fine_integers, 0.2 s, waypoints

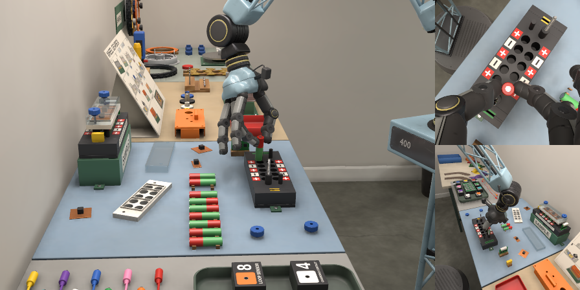R 447 -269 106, -12 46 -88, 98 22 -1, 14, tips 0 -19 176, 30 95 176, 0 18 178, -30 95 176. Camera 1043 862 558, -37 -86 -35, -92 39 0
44711,-26916,10573,-16992,-21164,-4173,1356,0,-1909,17586,3034,9489,17636,0,1777,17770,-3034,9492,17633

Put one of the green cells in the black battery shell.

44720,-26882,10585,-16716,-20907,-4710,46,0,-1330,17390,3034,9539,17599,0,886,17433,-3034,9542,17597
